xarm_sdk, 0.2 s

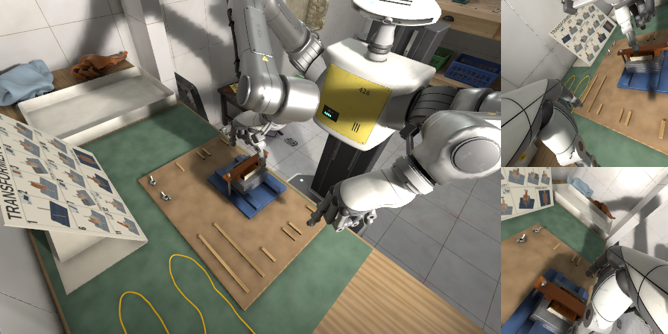R 535 -42 154, -2 -1 -100, 4 -100 0, 62, tips 10 -3 134, 16 103 136, 7 47 80, -11 43 71. L 534 241 178, 0 0 -100, -82 57 0, 70, tips 9 8 133, 16 -108 136, 7 -47 80, -11 -44 72. Base. Camera 844 303 602, -46 -49 -74, -75 66 3
right.set_servo_cartesian([535.0, -42.5, 153.8, 179.7, 1.1, 2.4])
right.set_gripper_position(512)
right.move_thumb(9.7, -3.5, 133.8)
right.move_index(16.0, 103.3, 135.6)
right.move_middle(6.8, 47.0, 80.5)
right.move_ring(-10.6, 43.3, 71.1)
left.set_servo_cartesian([534.0, 241.4, 178.2, -179.8, 0.0, -124.9])
left.set_gripper_position(573)
left.move_thumb(9.0, 8.4, 133.3)
left.move_index(16.4, -108.2, 135.5)
left.move_middle(6.9, -47.2, 79.7)
left.move_ring(-10.7, -43.5, 71.5)
base.move(0.0, 0.0, 0.0)

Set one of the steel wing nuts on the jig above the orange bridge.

right.set_servo_cartesian([553.8, -58.7, 170.0, 179.7, 0.9, 0.8])
right.set_gripper_position(397)
right.move_thumb(11.8, 7.1, 133.8)
right.move_index(16.1, 92.7, 135.6)
right.move_middle(7.0, 47.0, 80.7)
right.move_ring(-10.7, 43.7, 70.6)
left.set_servo_cartesian([534.1, 241.1, 178.2, -179.8, 0.0, -124.9])
left.move_thumb(9.2, 9.2, 133.8)
left.move_index(16.4, -110.3, 135.3)
left.move_ring(-10.7, -43.5, 71.6)
base.move(-0.1, 0.2, 0.0)
